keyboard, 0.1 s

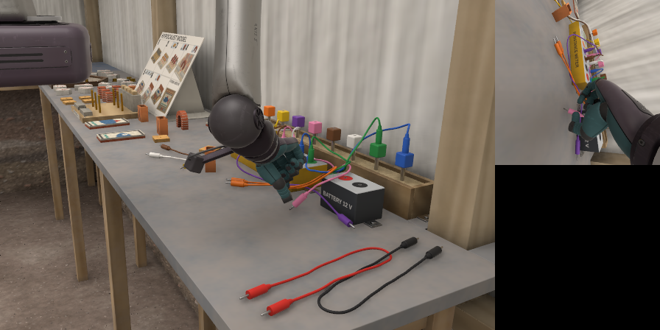R 81 316 812, 51 85 13, 4 -17 98, 10, tips 17 29 106, 18 64 108, 6 43 75, -10 40 66, -21 39 60. Base. Camera 352, 0 31 95, 100 -1 0

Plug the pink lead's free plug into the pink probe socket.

-
